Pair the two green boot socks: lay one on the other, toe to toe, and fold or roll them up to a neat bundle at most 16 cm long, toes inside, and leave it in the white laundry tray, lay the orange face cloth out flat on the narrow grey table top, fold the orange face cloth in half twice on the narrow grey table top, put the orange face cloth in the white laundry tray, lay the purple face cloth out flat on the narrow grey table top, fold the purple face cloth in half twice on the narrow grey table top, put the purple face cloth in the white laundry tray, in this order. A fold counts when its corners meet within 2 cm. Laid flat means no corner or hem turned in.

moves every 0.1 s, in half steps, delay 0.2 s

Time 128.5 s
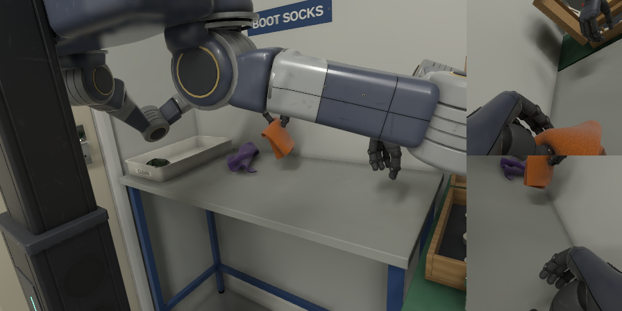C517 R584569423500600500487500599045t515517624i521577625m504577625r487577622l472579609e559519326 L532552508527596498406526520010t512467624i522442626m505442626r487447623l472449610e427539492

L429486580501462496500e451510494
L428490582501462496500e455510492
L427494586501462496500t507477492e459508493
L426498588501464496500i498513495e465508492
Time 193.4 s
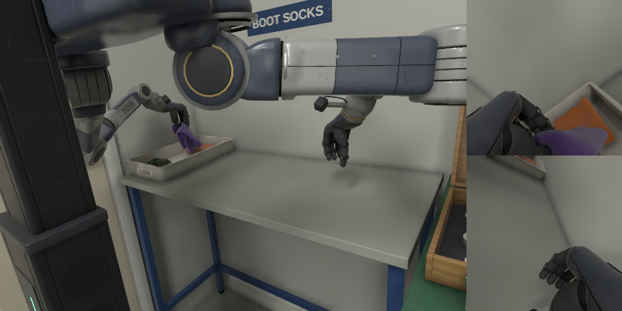C517 R564569450500600500478500597045t515517624i521576625m504577625r487577622l472579609e569508348 L440560569520595524440531426009t508468624i522446626m504442626r487447623l472450609e381549476

L485554464
L485548461
L483544463499500502500
L483540467495500504500e499518468
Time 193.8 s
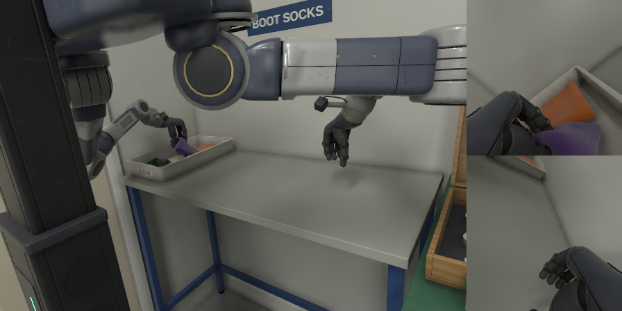C517 R564569450500600500478500597045t515517624i521576625m504577625r487577622l472579609e569508348 L436573563519595524440531426009t508468624i522446626m504443626r487447623l472450609e382557466

L484536473494498506500e496510476
L483532475494500506500
L484528477495500504500t509475492
L490518486496500502500r501505498
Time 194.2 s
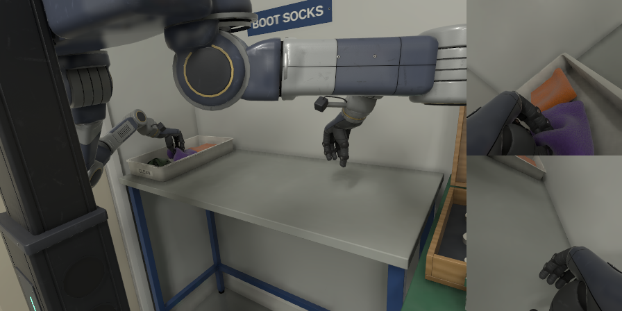C517 R564569450500600500478500597045t515517624i521576625m504577625r487577622l472579609e569508348 L433582556516596521440527425009t508468624i522446625m504443626r487447623l472450609e383562458

hold
hold
hold
hold
hold
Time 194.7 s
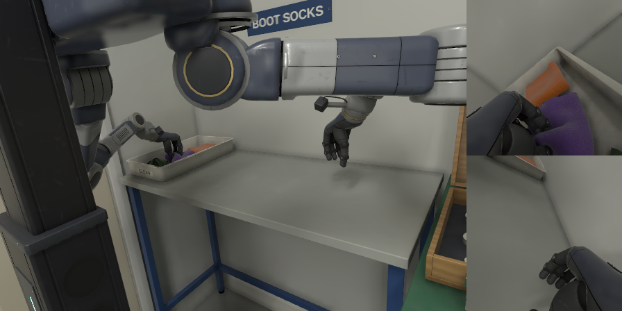C517 R564569450500600500478500597045t515517624i521576625m504577625r487577622l472579609e569508348 L431586554515597519439524425009t508468624i522446625m504443626r487447623l472450609e383563455

Lt509478493i499509496m500507497r500503498l500498500
Lt508493498i499496500m500496499r500492500l498489502
Lt507509500i499482500m500484499r500483500l499477501
Lt506515500i499479500r500481499l501476500
Lt504517500i500481499m500484499r501487499
Lt501510500i500486499m500492500r501490499l502492499
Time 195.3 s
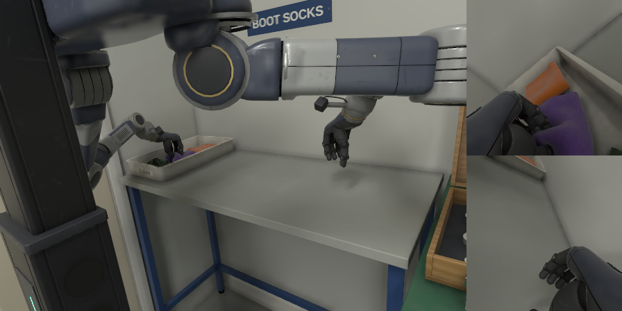C517 R564569450500600500478500597045t515517624i521576625m504577625r487577622l472579609e569508348 L431586554515597519439524425017t512469624i521439626m504436626r487439623l470438611e383563455

Lt500503500
Lr500497500l500498499
L499484497i500499500m500501500
L499458497499500502500t500499500i500502500
